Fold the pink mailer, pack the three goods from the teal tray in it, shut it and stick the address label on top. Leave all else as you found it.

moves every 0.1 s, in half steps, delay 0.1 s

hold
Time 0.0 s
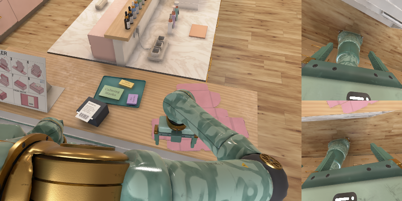C550 R516680351500600500599500489110e544602288 L420700342501600500599499489110e367641292

Le494500505
Le487500515
hold
hold
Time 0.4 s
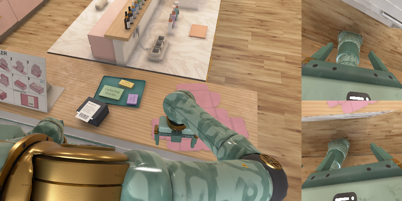C550 R516680351500600500599500489110e544602288 L420700342500600500599500489110e366641294

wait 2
B500499500
B501495501
B502491501
R503500500 B502486502
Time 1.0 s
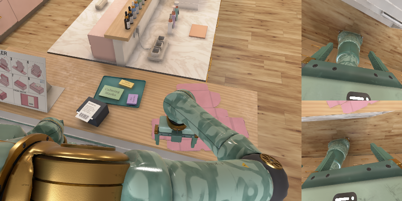C550 R517680352500600500599500489110e546602288 L421700342501600500599499490110e367641294

B502482502
B503478503
B504474503
B505471504
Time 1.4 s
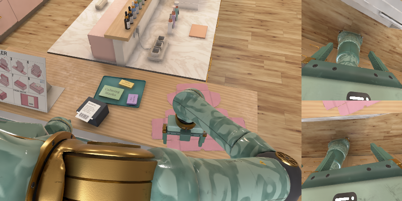C550 R525680353500600500599500490110e556602290 L430700342501600500600499490110e377641294

B506467504
B506463504
B506460505
B506458506
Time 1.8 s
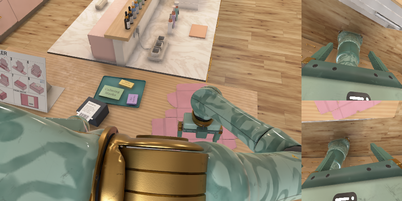C550 R538680355500600500600500491110e567602292 L442700343501600500600499491110e388641295

B507455506
B508454506
B508452506
B508450506
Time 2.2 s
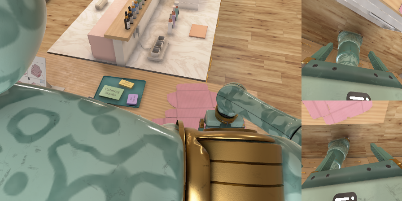C550 R556680358500600500600500492110e587602296 L461700344501600500600499493110e408641295

B508449506
B508449506
B508448507
B508448507
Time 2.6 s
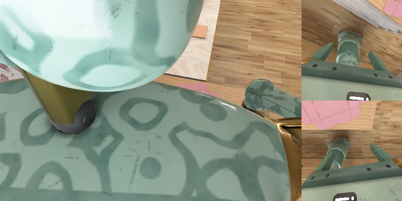C550 R577680362500600500600500494110e609602300 L483700347501600500600499495110e430641296

B508449506
B508450506
B508452506
B507453506
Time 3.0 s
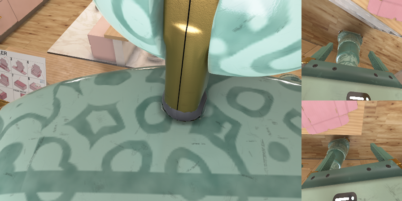C550 R601680367500600500600500497110e637602307 L507700350500600500600500497110e458641298

B507455506
B507457506
B506460505
B506463504
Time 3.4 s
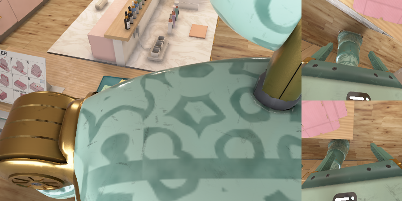C550 R619680371500600500600500498110e656602311 L525700352500600500600500499110e477641300

B506465504
B505470504
B504473504
B503477503
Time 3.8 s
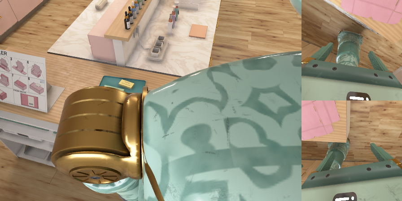C550 R632680374500600500600500500110e666602314 L538700354500600500600500500110e488641301

B503481502
B502486502
B502490501
B501494501
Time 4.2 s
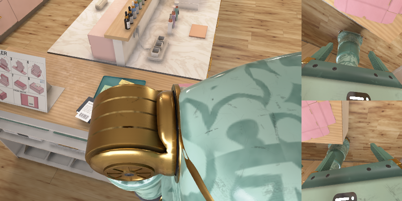C550 R640680376500600500600500500110e676602317 L546700355500600500600500501110e497641302

hold
hold
R481484512503500500491 L495478515503500497491
R463470528506500500473 L493454536506500495473
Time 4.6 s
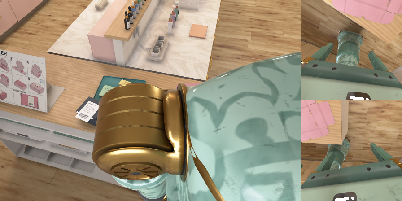C550 R640680377500600500600500500110e676602318 L547700356501600500600499501110e498641302

R444456543507500499500 L490430558507502493500
R429444556510500499481 L488412570508502490481
R419438563511500501500 L485402579509502489500
R415434564511500501481 L485398581512502489481e510486550
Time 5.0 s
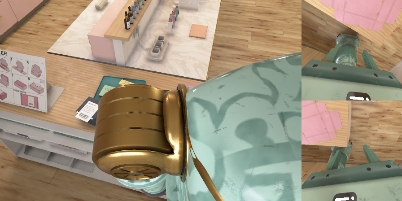C550 R629671386500600506600500501064e672604324 L545686367506600505600494500064e499640306

R415432564511502501500 L486396583512502489500e511482557
R418434564513502499480 L485398581512502489481e517476560
R418434564513500499500 L486398580512502489500e520472563
R418434561511500501476 L486398580512502489475e518466567
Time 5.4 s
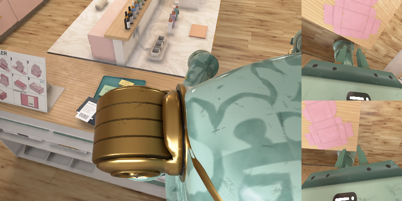C550 R608654402500599516600500500025e657603342 L541660388516598515599484497026e503634322

R419436560511500501500 L485400579509500489500e517460569
R427440556511500501500 L487408572509500489500e508458566
R443454544508500500500 L490428555509502492500e492464553
R462468529507500499500 L493450536507502496500e478474541
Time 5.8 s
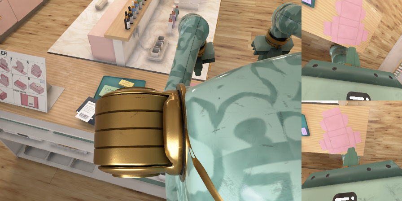C550 R593642414500597523600500500000e646600352 L539641403524595521597477495000e505627333

R482484513506500500500 L496474517e480486523
R496494501 L500490503
hold
hold
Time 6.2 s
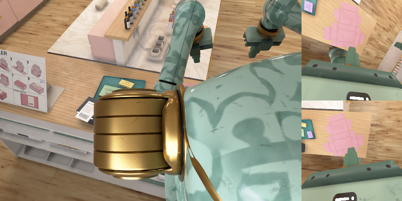C550 R588638418500597526600500500000e641598355 L538634408526594523597475493000e502623339

hold
hold
R499502499 L499502499
R501506499 L500506500
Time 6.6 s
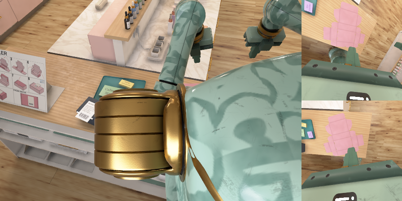C550 R588638418500597526600500500000e641598355 L538635408526594523597475493000e502624339

R501512499e503508503 L500512500e496514501
R500520500e504516504 L501520499e494524503
R500526500e503522503 L500526500e496530501
R500530500e503528503 L500530500e496532501
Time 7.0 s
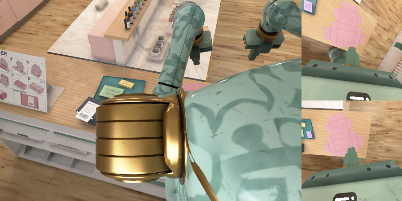C550 R588642418500597526600500500000e642601356 L538638408525594523597475493000e501628339

R499538499e501534501 L500538497e493538501
R499544499e501538501 L500544497e492542500
R500548500e503540500 L500550500e490544498
R500546500e503540500 L500546500e492542500
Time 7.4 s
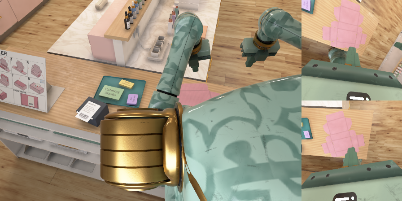C550 R588650418500597526600500500000e642608356 L538646408526594523597475493000e500635339

R499542499e501540501 L500542500e493540501
R500540497e501538501 L500540500e494540503
R501538499e503538503 L499538499e496540501
R500534500e503536503 L499534499e497540503
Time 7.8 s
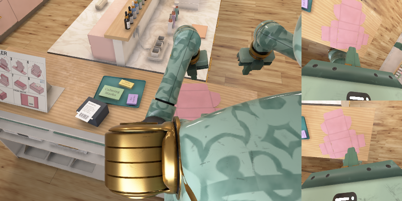C550 R588661418500597526600500500000e643619356 L538658408526594523597475493000e498646339

R499536499e503538503 L500538500e496540504
R499542499e503540503 L500542500e494542503
R500544500e503540503 L500542500e493542501
R501538499e503538503 L501538499e494540503
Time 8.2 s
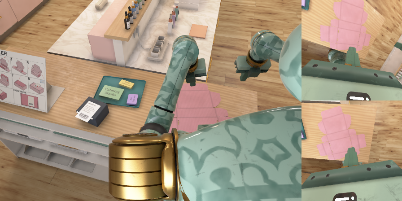C550 R588670418500597526600500500000e643627357 L538667408526594523597475493000e497655340

R501536499e503538503 L500536497e494540503
R500536500e501536504 L499536499e493540504
R499540499e501538504 L500540500e493540504
R499542499e503540503 L500542500e493540504
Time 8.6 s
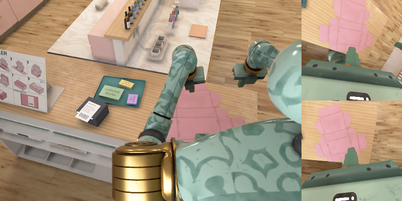C550 R588677418500597526600500500000e644634357 L538674408526594523597475493000e496662341

R500540500e503538503 L500540500e493540504
R501538499e504538504 L500538500e493540504
R500536497e504538504 L499536499499500499500e494540505
R499538499e503538506 L499538499e493540507
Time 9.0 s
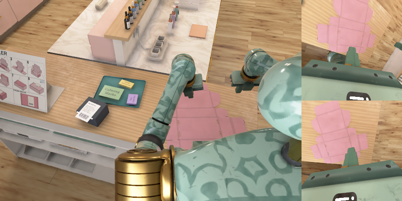C550 R588688418500596526600500500000e645644358 L538684408526594523597475493000e494673342

R500538500e503538506 L500538500e490540507
R500540500e503540506 L500540500e490542507
R500544500499500501500e503542506 L501544499e488544505
R500540500e504540507 L501540499e490542507
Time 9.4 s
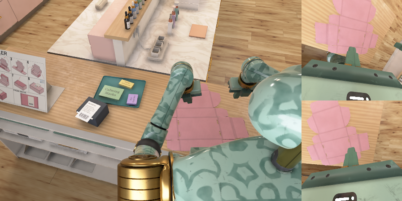C550 R588695418500597526600500500000e645651359 L538692408526594523597475494000e492680343

R501538499e504538507 L499538499e488540508
R500540497e504540507 L499540499e485540508
R499542499e504540507 L500540500e485540508
R500540500e504538507 L500538500e487538509
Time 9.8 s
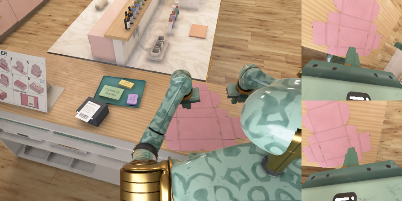C550 R588706418500597526600500500000e647662361 L538703408526594523597475494000e489692345

R500536500e504538507 L500538500e484538509
R499534499e505536509 L501536499e484538512
R500540497e505538509 L500540497e481538512
R501540499e505538509 L499540499e480536510
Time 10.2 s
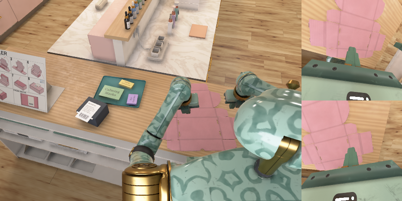C550 R588714418500597526600500500000e648671362 L538711408526594523597475494000e485700347

R500538500e505538509 L500538500e480534513
R500538500e504536510 L500538500e478534515
R500538500e505536512 L499538499500500500500e475532517
R499534499e505534512 L499534499e472528520
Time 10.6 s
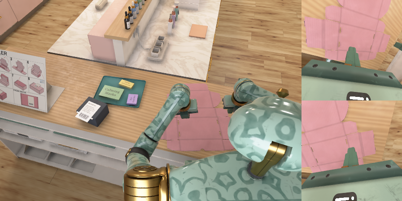C550 R588723418500597526600500500000e649679364 L538720408526594523597475494000e480707351

R500528497e506532513 L501530499e472524523
R501522499e508524512 L501522499e473516524
R501516499e505514509 L499516499e474504519
R499508499e501504504 L499508499e477494513
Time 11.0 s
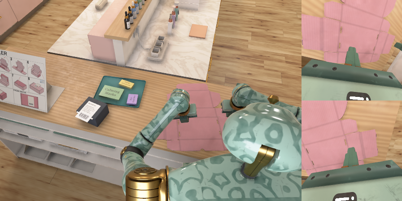C550 R588729418500597526600500500000e651684366 L538726408526594523597475494000e476711355

Re500498503 Le484490506
hold
L500500500500500500500
hold
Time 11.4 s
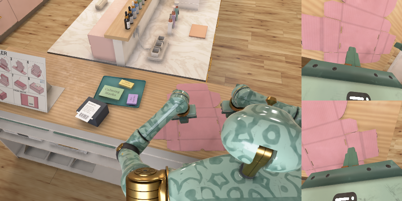C550 R588730418500597526600500500000e651684367 L538727408526594523597475494000e472709357

R500500500501500499500
R503502503 L503504500
R511506515 L512514510500502494500
R521514532 L523528522499502490500
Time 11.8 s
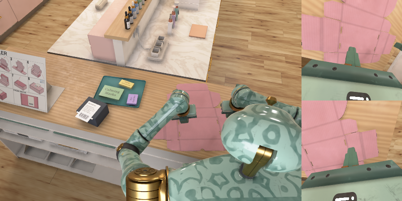C550 R588730418500596526600500500000e651684367 L538727408526594523597475494000e472710357

R533520551 L532542536498502486500
R541526563 L539548543498504480500
R542532567 L542552543498504480500
R540534561 L539550540499504482500
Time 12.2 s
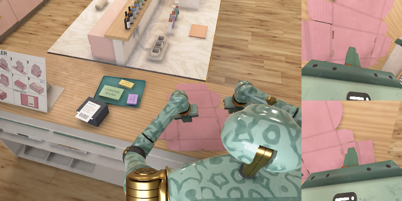C550 R596736430500597526600500500000e649686367 L546737416538590520592463492000e481714355

R529542544 L528542531501504486500
R515548522 L517534519502502490500
R505542506 L508528509
R501532501 L503528503
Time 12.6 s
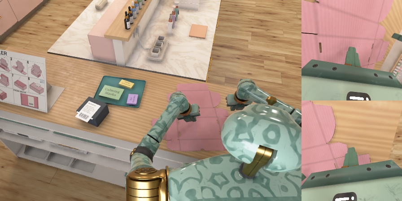C550 R601744438500597525600500500000e647689367 L552745422546587518589455490000e485715354

R500528500 L500528500
R499524499 L499524499
L499520499
R500506500
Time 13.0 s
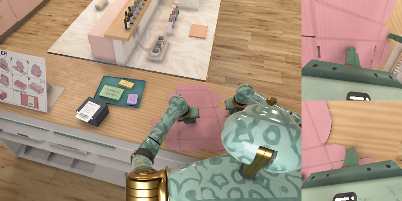C550 R601750438500597526600500500000e645692366 L552749423548586519588454489000e486716353

hold
hold
R494504500 L499522499
R487502501 L499528499
R484502501
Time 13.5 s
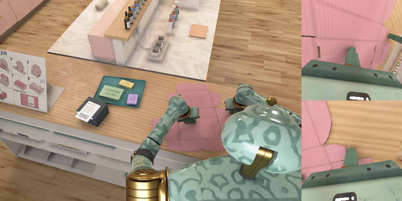C550 R601750438501596527600499500000e645692366 L552749423548586520588453489000e486716353

R487502501 L499528499497500503500
hold
hold
R497502503
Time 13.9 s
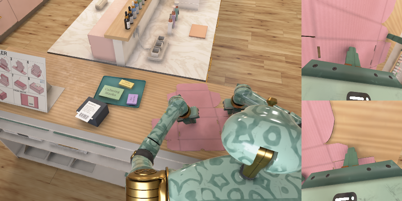C550 R599750438501596526600499500000e644692367 L552750423548585519588453489000e486716353

hold
hold
R494502503
hold
R493502504
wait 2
R494502503
R494500503
R494492503
R491482502
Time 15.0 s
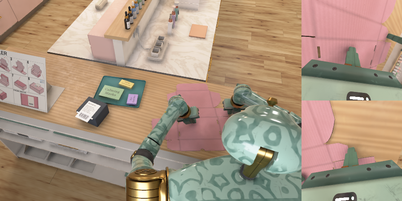C550 R599750438501596526600499500000e643692367 L552750423548585519588453490000e486716353

R489474502
R484470504
R479468503500498503500
R473468503500498506500
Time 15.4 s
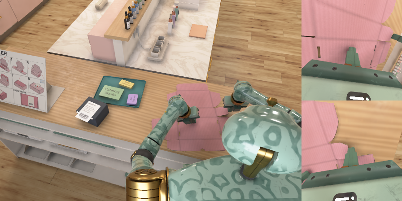C550 R597744438501597526600499500000e644690368 L552750423548585519588453490000e486716353

R467472503501498507500
R464478503501498507500
R459486502498498507500
R453496502498498507500
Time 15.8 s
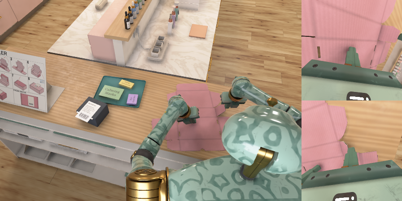C550 R591737438497596526600503501000e642688370 L552750423548585520588453489000e486716353

R455504504
R457514504501498504500 L499528499
R457518504501486499500
R459520502502472493500
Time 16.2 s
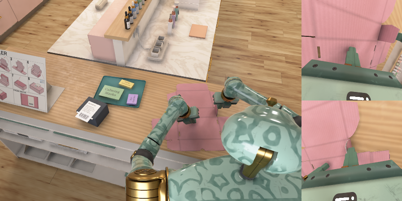C550 R581739438494596526600506504000e637688372 L552750423548585519588453490000e486716353

R464526503503466492500
R472532501502464493500
R480534502500464492500
R487532501502466490500
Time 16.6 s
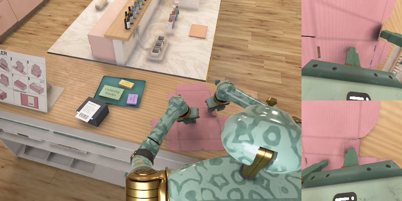C550 R574745438493596526595499530000e630690373 L552750423548585519588453490000e486716353

R494524503503466492500
R499510501503466492516
R503482500500468492500
R504458496498470491526
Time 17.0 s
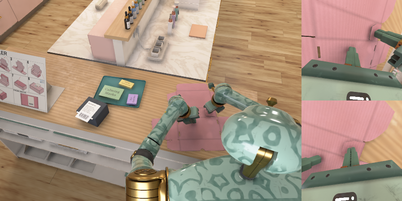C550 R573746438493596526582491556016e628691373 L552750423548585519588453490000e486716353

R505446490498470491500
R504446483496470493509
R501460477496470493500
R500474470496472493512
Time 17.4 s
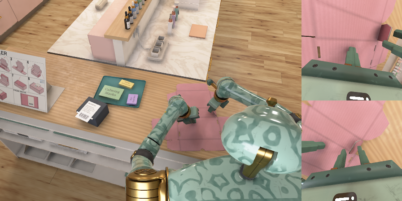C550 R573735434493597523566487574036e632686374 L552750423548585519588453490000e486716353

R496486455495472494500
R494494443492468494511
R493500436490468492500
R492502432492468491511
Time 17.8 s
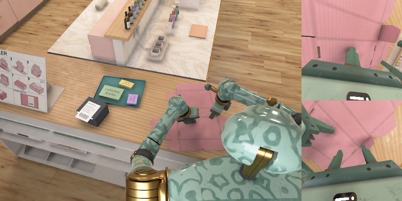C550 R572733422494598517546488588058e637685373 L552750423548585519588453489000e486716353

R492502432493468493500
R492504434492468494509
R491508443490468492500
R488512451493472493500
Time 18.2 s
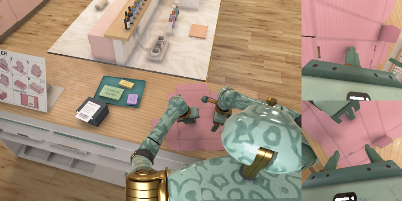C550 R570734407496599511522490597078e639686372 L552750423548585519588453489000e486716353

R485516454495478494500
R482522454493484495500
R475536452495486494500
R470546452496484496500
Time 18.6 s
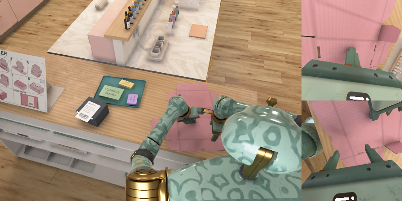C550 R567738398498600508509492599078e638687372 L552750423548585519588453489000e486716353

R473546462496486496500
R483542478497492497500
R492538494497496500500
R497534503
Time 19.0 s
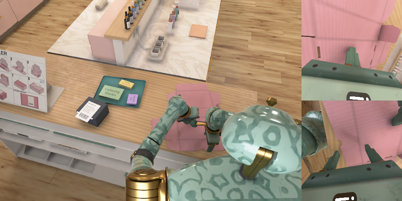C550 R562748390501600506500494600078e632694370 L552750423548585519588453489000e486716353

R500520508
R501506513
R501504516
R499504514
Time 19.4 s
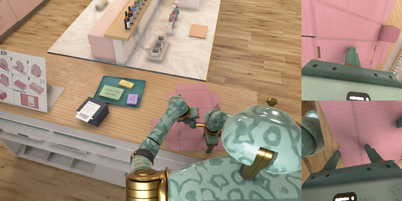C550 R561751391500600504500496600079e632695370 L552749423548585520588453489000e486716353

hold
hold
R499502514503504500500 L500528497
R499500517 L499530496
R498494518
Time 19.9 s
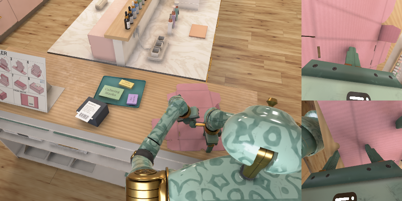C550 R561751392500600504500496600080e631695370 L552749423548585520588453489000e486716353

R499486517
R498478518506504500508 L500530494
R498474521
R497472524
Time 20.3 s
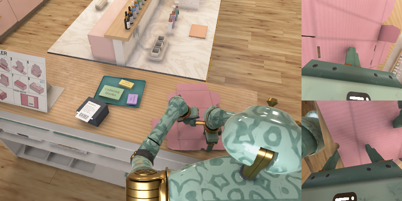C550 R561748393501600504500496600083e631692371 L552749423548585520588453489000e486716353

R499474525
R497484524
R499494517
R499508499
